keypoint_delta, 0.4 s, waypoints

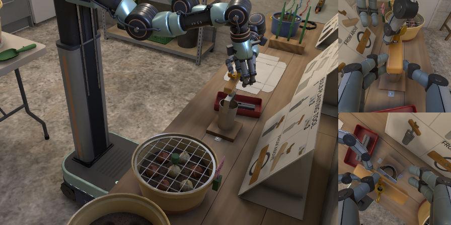R 270 554 965, 24 97 6, 22 0 -97, 49, tips 0 -35 146, 12 31 146, -12 32 147. L 267 587 1039, -37 50 -79, -91 0 42, 20, tips 0 19 145, 12 -18 147, -12 -18 146. Base. Camera 804, 2 59 80, 100 -4 0

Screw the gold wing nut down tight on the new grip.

R484500470497501493493500502t500502499i500500500m500500500 L499500500514500495487500507t500479491i500519493m500516494 B500500500
